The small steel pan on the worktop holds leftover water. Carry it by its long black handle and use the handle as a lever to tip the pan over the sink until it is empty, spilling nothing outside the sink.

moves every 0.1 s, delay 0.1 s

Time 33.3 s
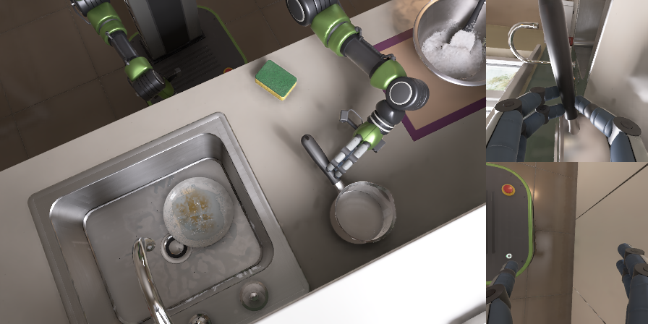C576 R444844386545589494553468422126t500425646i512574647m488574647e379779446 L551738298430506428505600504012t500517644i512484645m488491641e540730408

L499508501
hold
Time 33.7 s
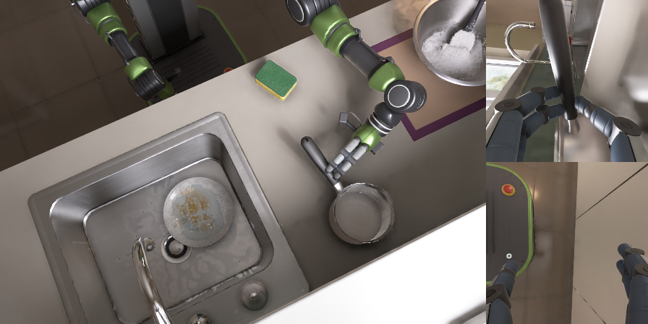C576 R444844386545589494553468422126t500425646i512574647m488574647e379779446 L551741298430506428505600504012t500517644i512484645m488491641e540730408

hold
hold
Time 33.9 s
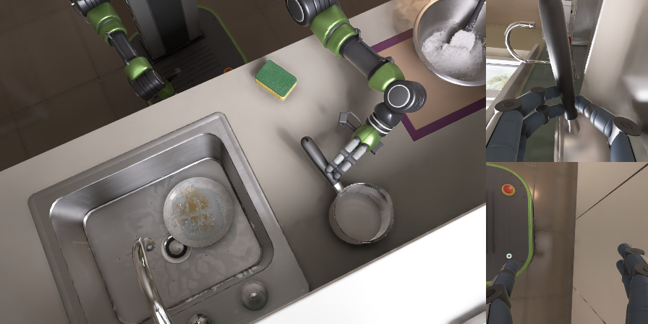C576 R444844386545589494553468422126t500425646i512574647m488574647e379779446 L551741298430506428505600504012t500517644i512484645m488491641e540731408

hold
L498498501
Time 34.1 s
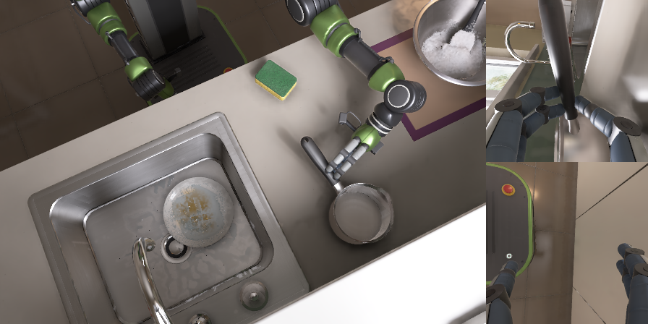C576 R444844386545589494553468422126t500425646i512574647m488574647e379779446 L551741298430506428505600504012t500517644i512484645m488491641e540731408

hold
hold
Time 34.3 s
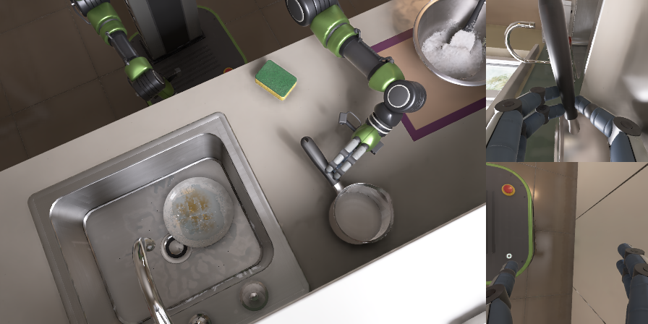C576 R444844386545589494553468422126t500425646i512574647m488574647e379779446 L551741298430506428505600504012t500517644i512484645m488491641e540731408

hold
hold
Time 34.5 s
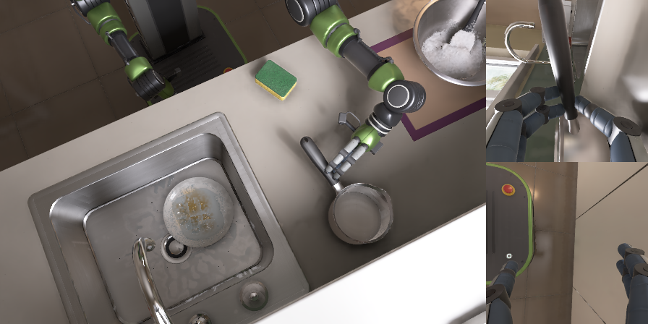C576 R444844386545589494553468422126t500425646i512574647m488574647e379779446 L551741298430506428505600504012t500517644i512484645m488491641e539731408

hold
L499498501t500479490i500514495m500515492
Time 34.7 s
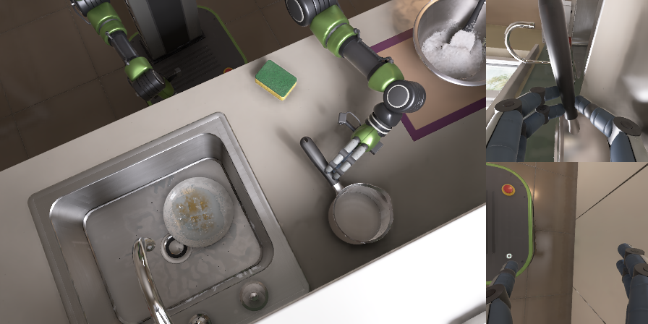C576 R444844386545589494553468422126t500425646i512574647m488574647e379779446 L551741298430506428505600504012t500517644i512484645m488491641e539731408

Lt500490496i500507498m500507497
Lt500501500i500499500m500499500
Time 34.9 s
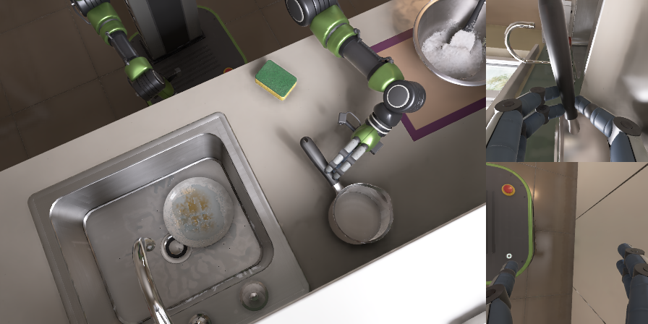C576 R444844386545589494553468422126t500425646i512574647m488574647e379779446 L551741298430506428505600504012t500517644i512483645m488491641e539731408

Lt500502500i500499500m500498500
Lt500502500i500498499m500497500
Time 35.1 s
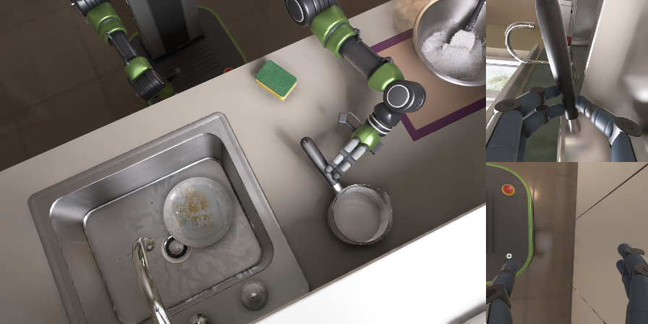C576 R444844386545589494553468422126t500425646i512574647m488574647e379779446 L551741298430506428505600504015t500519645i512482646m488491641e539731408

L499499501500500500500t500502500i500496500m500496501
Lt500509500i500491500m500488503
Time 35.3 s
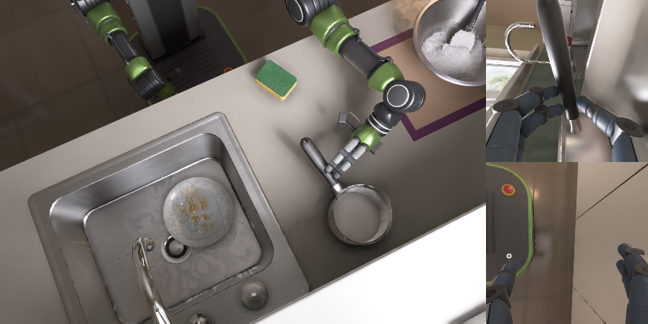C576 R444844386545589494553468422126t500425646i512574647m488574647e379779446 L551741298430506428505600504018t500521645i512481645m488489641e539731408

Lt500511500i500491501m500486504
Lt500508501m500487504
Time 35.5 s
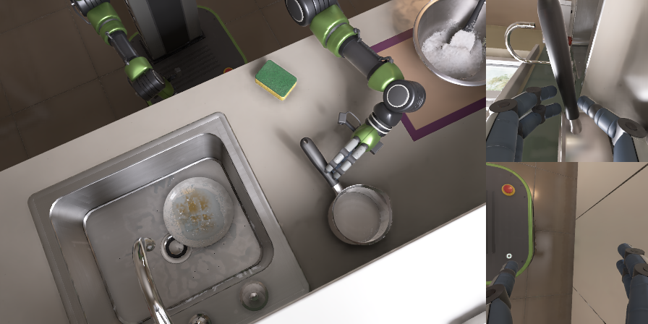C576 R444844386545589494553468422126t500425646i512574647m488574647e379779446 L551741298430506428505600504027t500525645i512477646m488484643e539731408

Li500496501m500491503
Li500497500m500494501
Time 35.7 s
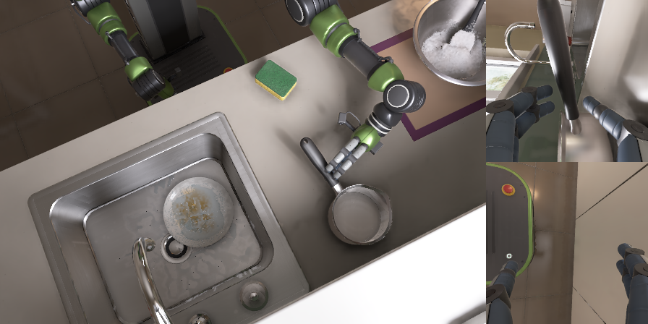C576 R444844386545589494553468422126t500425646i512574647m488574647e379779446 L551741298430506428505600504039t500530645i512473646m488475646e539731408

L505499507t500509500i500489500m500488500
L513498515t500511500i500488500m500487500
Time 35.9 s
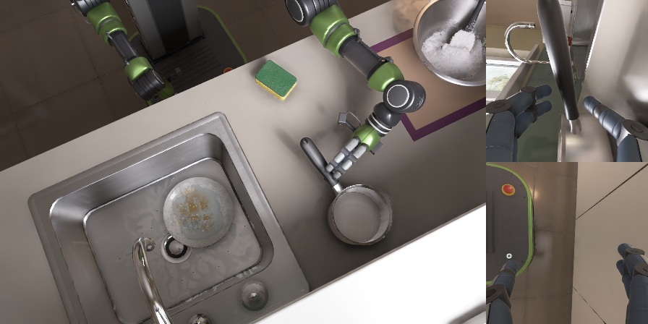C576 R444844386545589494553468422126t500425646i512574647m488574647e379779446 L551741298430506428505600504042t500531646i512471646m488472646e539731408

L520491526
L524481534
